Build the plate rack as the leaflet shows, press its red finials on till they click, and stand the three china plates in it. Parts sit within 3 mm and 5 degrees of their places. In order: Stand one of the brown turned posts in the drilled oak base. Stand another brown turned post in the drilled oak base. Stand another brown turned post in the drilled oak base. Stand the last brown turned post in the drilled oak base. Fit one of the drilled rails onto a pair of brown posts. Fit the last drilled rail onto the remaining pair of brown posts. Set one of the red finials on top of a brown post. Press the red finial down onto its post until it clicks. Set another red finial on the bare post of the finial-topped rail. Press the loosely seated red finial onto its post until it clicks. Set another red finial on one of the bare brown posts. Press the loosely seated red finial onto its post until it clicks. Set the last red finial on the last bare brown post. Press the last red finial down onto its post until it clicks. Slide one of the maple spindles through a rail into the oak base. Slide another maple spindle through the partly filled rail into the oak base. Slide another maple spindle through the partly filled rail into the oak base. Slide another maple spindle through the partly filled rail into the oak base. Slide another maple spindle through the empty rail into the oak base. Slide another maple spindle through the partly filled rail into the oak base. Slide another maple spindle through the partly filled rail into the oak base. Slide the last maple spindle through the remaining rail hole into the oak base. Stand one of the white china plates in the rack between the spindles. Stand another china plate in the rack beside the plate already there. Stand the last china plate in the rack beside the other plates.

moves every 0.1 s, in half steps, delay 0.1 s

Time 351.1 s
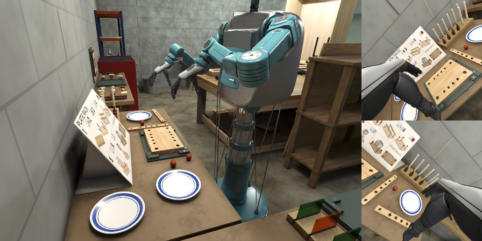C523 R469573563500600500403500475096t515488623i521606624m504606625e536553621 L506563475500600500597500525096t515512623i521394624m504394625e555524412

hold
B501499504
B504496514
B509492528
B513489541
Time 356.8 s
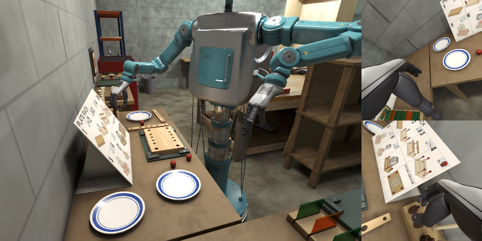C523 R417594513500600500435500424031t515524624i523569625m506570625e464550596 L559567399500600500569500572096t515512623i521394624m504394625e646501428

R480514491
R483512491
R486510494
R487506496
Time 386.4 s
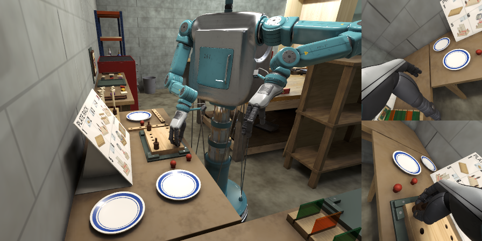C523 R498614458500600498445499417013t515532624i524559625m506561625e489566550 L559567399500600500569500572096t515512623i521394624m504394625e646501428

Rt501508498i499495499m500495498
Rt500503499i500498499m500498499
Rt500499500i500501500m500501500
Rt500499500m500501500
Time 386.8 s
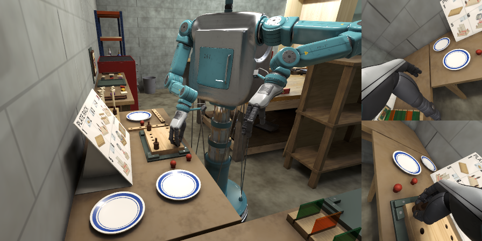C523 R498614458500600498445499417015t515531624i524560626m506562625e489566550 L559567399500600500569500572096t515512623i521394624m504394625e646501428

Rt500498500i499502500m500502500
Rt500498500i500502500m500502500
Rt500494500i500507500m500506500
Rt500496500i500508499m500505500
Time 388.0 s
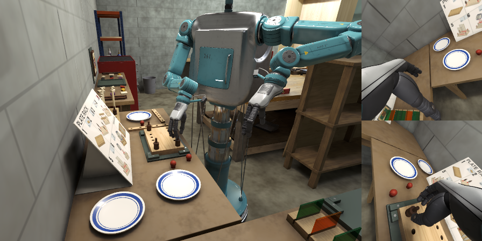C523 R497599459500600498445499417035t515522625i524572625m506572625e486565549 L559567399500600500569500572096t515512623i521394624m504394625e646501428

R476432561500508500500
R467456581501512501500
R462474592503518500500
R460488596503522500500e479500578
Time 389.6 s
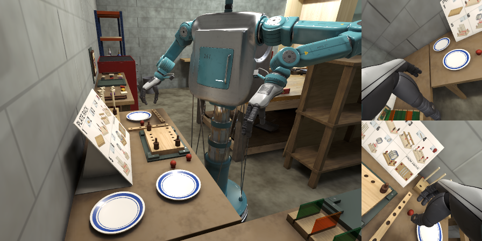C523 R452589530500600500404500472035t515522624i524572625m506572625e470545610 L559567399500600500569500572096t515512623i521394624m504394625e646501428

R404504539500530500500
R401504534501528501500
R401502531501526501500
R400502529500524500500
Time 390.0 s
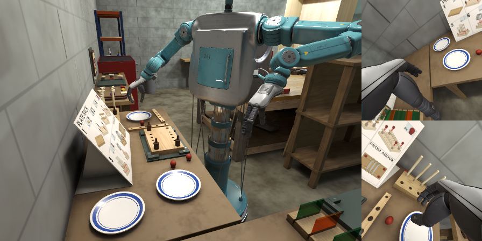C523 R431590538500600500400500493035t515522624i524572625m506572625e466540613 L559567399500600500569500572096t515512623i521394624m504394625e646501428

R398504528500522500500
R398508528501522501500e480492486
R402512527501520501500
R418520522501514501500
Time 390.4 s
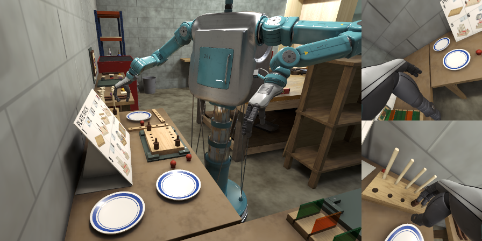C523 R409592544501600500400501509035t515522624i524572625m506572625e462538609 L559567399500600500569500572096t515512623i521394624m504394625e646501428

R436530518499510501500
R460542511
R480548506
R496554501
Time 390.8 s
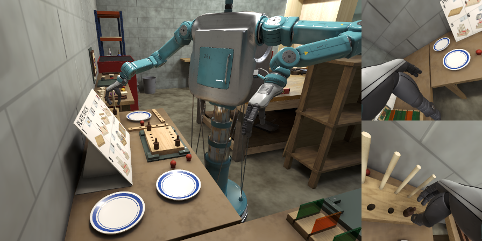C523 R399600547501600500401501514035t515522624i524572625m506572625e462542606 L559567399500600500569500572096t515512623i521394624m504394625e646501428

R500554500501500501500
R501548499
R500536500
R501520501
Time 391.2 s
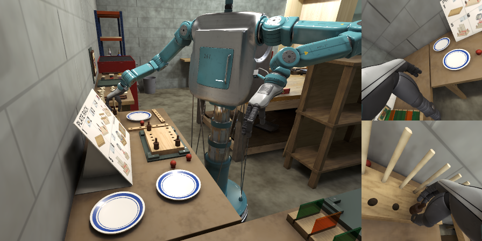C523 R399610547500600500401500514035t515522624i524572625m506572625e465546603 L559567399500600500569500572096t515512623i521394624m504394625e646501428

hold
R500500500
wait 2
R500500497
R499500496t500504500i500497500m500497500
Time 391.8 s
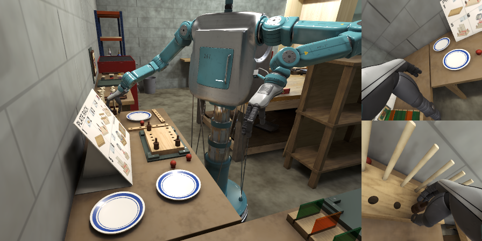C523 R399611547500600500401500514035t515522624i524572625m506572625e465547602 L559567399500600500569500572096t515512623i521394624m504394625e646501428

Rt500506500i500495500m500495500
Ri500495500m500495500
R500500500t500505500i500495500m500495500
Rt500504500i500495500m500495500
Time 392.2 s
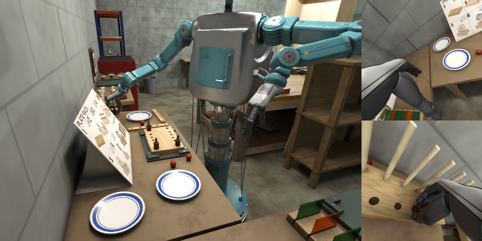C523 R399611546500600500401500514025t515527624i524567625m506567625e465547602 L559567399500600500569500572096t515512623i521394624m504394625e646501428

Rt500504500i500495500m500495500
Rt500504500i500495500m500495500
Rt500505500i500494500m500494500
Rt500500499i500496500m500500499
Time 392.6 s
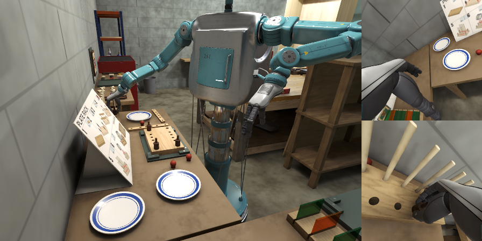C523 R399611546500600500401500514016t515531625i524561626m506562626e465547602 L559567399500600500569500572096t515512623i521394624m504394625e646501428

Rt500506498i499498499m500497498
Rt501512496i499497498m500496497
Rt501511497
R500496500
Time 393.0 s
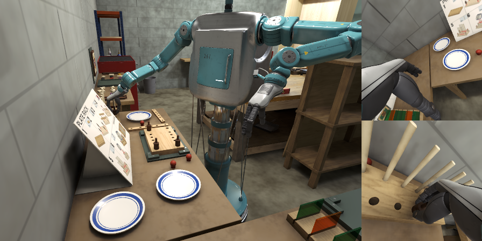C523 R399611546500600500401500514014t515532624i524560625m506561625e465547602 L559567399500600500569500572096t515512623i521394624m504394625e646501428

R500480500i499495499
R500464500m500495499
R506452497
R514446494500498500500e489476517
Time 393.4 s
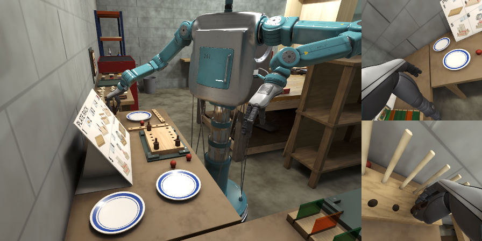C523 R399606546500600500401500514014t515532624i524560626m506561625e464544604 L559567399500600500569500572096t515512623i521394624m504394625e646501428

R537450480499494499500e493478518
R565458466497488497500t501510498i499495498m500495498
R584470456497482494500t501511497i499494498m500494497
R592480454496478493500t501513496
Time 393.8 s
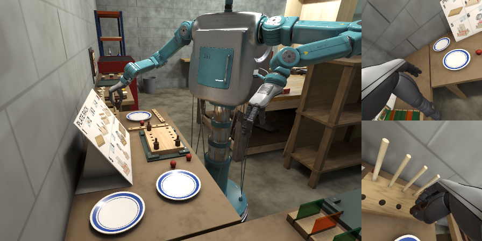C523 R410596541501600499400501507014t515532624i524560625m506561626e464542607 L559567399500600500569500572096t515512623i521394624m504394625e646501428

R596490449496474493500i498494498
R596492449496472493500
R596492449496470490500e506512492
R596492449496470490500e504514487
